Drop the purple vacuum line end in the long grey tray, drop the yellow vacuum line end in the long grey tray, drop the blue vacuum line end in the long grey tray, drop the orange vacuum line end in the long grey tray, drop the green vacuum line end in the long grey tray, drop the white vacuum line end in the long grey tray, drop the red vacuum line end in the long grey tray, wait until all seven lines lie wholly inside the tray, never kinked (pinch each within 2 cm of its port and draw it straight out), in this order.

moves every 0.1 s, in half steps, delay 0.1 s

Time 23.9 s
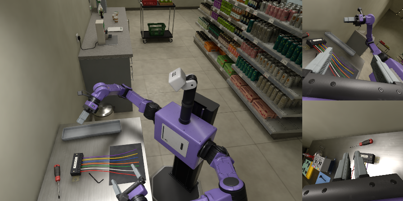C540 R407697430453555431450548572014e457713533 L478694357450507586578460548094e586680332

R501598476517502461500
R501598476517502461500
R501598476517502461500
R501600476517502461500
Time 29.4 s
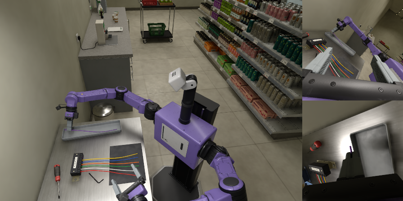C540 R370746460486584448486550585002e451714527 L478694357450507586578460548094e586680332

R500546497498500504500
R500522497
R500510500
hold
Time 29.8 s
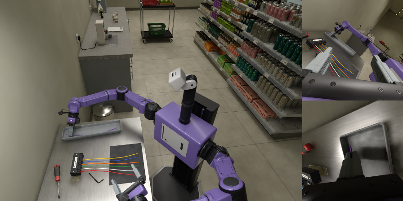C540 R370756460483583447485551585002e453715529 L478694357450507586578460548094e586680332

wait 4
R502498499
R500498497
hold
hold
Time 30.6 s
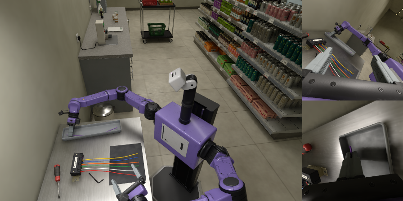C540 R370757460483583447485551585002e453715529 L478694357450507586578460548094e586680332

hold
R502494499500500500515
R503486500500500500511
R506468501
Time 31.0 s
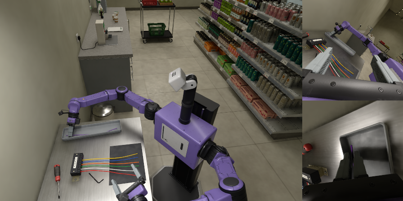C540 R370756460483583447485551585017e453715528 L478694357450507586578460548094e586680332

R513450500
R530430486502500499500
R546422468502498496500
R563440441503496495500
